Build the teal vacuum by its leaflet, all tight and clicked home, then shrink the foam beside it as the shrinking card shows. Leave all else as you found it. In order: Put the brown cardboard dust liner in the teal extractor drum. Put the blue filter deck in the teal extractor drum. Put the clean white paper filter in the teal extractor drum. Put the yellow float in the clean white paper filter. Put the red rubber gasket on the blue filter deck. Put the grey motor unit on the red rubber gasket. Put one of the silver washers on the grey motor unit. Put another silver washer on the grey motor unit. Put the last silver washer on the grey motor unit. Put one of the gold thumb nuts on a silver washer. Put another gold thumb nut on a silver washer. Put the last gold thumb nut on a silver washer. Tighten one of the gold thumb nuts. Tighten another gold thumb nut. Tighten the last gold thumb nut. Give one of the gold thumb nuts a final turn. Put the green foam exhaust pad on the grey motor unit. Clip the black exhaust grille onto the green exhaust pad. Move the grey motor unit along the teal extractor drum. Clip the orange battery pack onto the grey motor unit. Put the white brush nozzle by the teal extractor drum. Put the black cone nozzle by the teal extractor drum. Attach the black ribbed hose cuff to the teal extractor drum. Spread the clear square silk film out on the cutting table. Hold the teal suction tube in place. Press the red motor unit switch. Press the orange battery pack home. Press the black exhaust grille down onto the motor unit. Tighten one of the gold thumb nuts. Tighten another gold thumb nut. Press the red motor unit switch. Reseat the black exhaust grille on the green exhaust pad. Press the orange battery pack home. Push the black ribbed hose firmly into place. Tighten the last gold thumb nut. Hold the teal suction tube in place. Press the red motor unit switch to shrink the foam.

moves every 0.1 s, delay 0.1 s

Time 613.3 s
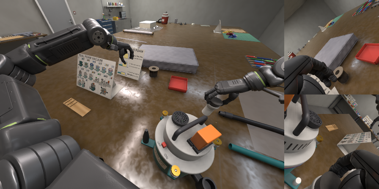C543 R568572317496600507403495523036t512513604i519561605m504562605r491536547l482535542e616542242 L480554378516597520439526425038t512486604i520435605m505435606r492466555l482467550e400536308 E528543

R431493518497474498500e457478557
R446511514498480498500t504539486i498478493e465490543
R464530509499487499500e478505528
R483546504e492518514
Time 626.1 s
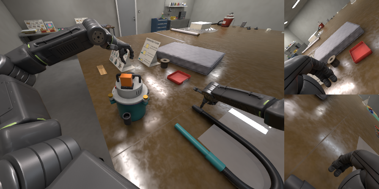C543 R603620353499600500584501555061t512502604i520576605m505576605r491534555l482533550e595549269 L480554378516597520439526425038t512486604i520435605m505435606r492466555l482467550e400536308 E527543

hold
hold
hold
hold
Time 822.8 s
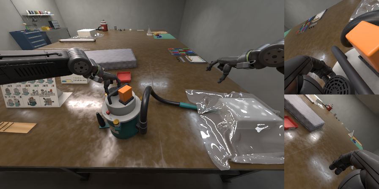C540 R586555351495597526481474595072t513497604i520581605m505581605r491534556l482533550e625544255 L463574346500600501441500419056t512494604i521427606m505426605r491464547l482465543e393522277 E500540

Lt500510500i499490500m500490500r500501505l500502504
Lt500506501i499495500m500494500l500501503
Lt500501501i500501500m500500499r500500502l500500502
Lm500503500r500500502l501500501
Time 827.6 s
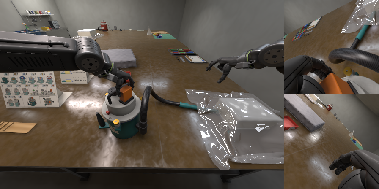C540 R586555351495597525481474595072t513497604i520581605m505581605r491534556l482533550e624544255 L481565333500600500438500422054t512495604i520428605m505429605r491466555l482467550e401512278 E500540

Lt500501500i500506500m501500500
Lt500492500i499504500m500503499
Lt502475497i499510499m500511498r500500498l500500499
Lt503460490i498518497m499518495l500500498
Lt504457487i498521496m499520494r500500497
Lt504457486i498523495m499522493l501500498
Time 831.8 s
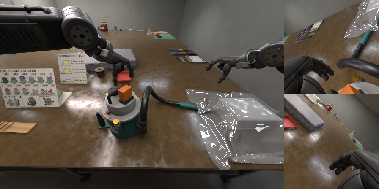C540 R586555352495597525481474595072t513497604i520581605m505581605r491534556l482533550e624544255 L481550333500600500438500422070t513502604i520420605m505419605r492466555l482468550e402508275 E500540

hold
L499499499
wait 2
L496497489500510500500t500493500i500505500m500505500
L493494480500520500500t500488500i500511500m500511500
L491492473500527500500t500487500i500511500m500512500
L490492472500530499500t500488500i500511500m500512500
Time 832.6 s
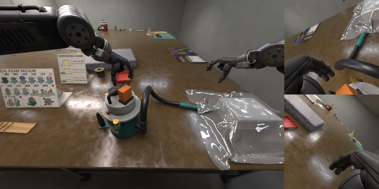C540 R586555351495597525481474595072t513497604i520581605m505581605r491534556l482533550e624544255 L480549331500600500431500428060t513497604i520425606m505424606r492466555l482468550e399510275 E500540

L490492471499530499500t500498500i500504500m500505500e484517498
L491492471499531500500t500490499i500505500m500505499r500500499l500500499e487515498
L491492471499531500500t499500500i500502500m500503500r499500500l500499500e490513499
L492492471500531500500t500497500i500505500m500504500
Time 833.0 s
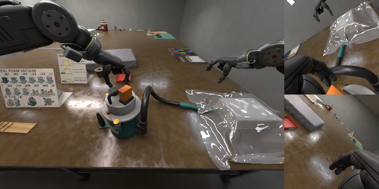C540 R586555352495597525481474595072t513497604i520581605m505581605r491534556l482533550e625544255 L477547321500600500410500456040t513487604i520434606m505434605r492466555l482468550e394517273 E500540

L491491471499530500500t501493499i500505499m500504499
L491492471499530500500t502477494i499512497m500511496r500500498l500500498
L491492471499530500500t500499500i500502500m500501500r501500500l500501500
L492492473499529500500i500498501
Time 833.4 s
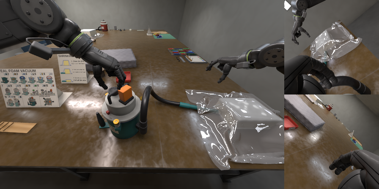C540 R586555352495597525481474595072t513497604i520581605m505581605r491534556l482533550e625544255 L474544312500600500400500490023t513477603i520441604m505441604r491466555l482467549e391521274 E500540

L494494481499521500500r500500501l500500501
hold
hold
hold
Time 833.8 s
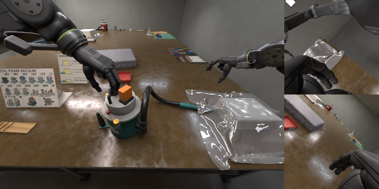C540 R586555352495597525481474595072t513497604i520581605m505581605r491534556l482533550e625544255 L472542305500600500401500517030t513482604i520440605m505439605r492466555l482467550e391523275 E500540

L499500498
hold
B503501496
B511504486
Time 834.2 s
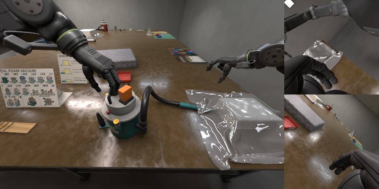C540 R586555352495597526481474595072t513497604i520581605m505581605r491534556l482533550e625544255 L472542305500600500402500517030t512482604i520440605m505439605r491466555l482467550e391523275 E500540

B523507471
B535510457
B543512447
L499501504 B548513440
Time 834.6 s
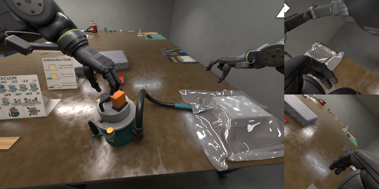C540 R586555352495596526481474595072t513497604i520581605m505581605r491534556l482533550e624544257 L472542305500600500402500517030t512482604i520440605m505439605r491466555l482467550e390523272 E500540

B550513438
B547512441
B541511448
B533509459
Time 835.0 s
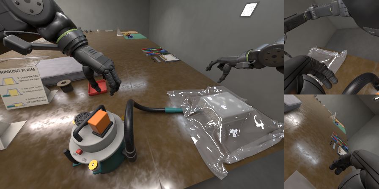C540 R586555351495597525481474595072t513497604i520581605m505581605r491534556l482533550e625544254 L472542304500600499402500517030t512482604i520440605m505439605r491466555l482467550e391523274 E500540

B522506473
B509503488
hold
hold
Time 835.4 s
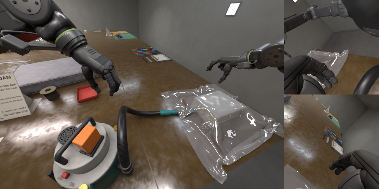C540 R586555351495597525481474595072t513497604i520581605m505581605r491534556l482533550e625544253 L472542304500600499402500517030t512482604i520440605m505439605r491466555l482467550e390523273 E500540

hold
hold
hold
hold
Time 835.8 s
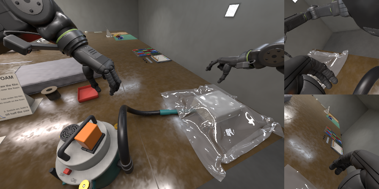C540 R586555352495597525481474595072t513497604i520581605m505581605r491534556l482533550e624544255 L472542305500600500402500517030t512482604i520440605m505439605r491466555l482467550e391523275 E500540

hold
hold
R499499498 L500520497
L500541499501500500500
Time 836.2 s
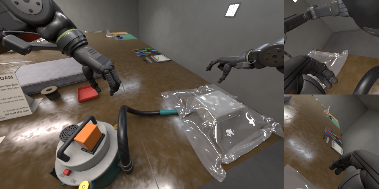C540 R586555352495597526481474595072t513497604i520581605m505581605r491534556l482533550e624544255 L472543305500600500402500517030t512482604i520440605m505439605r491466555l482467550e390524275 E500540

L499555499e490521500
L499556499e490520499
L499555498e492520500
L499554498e493520501
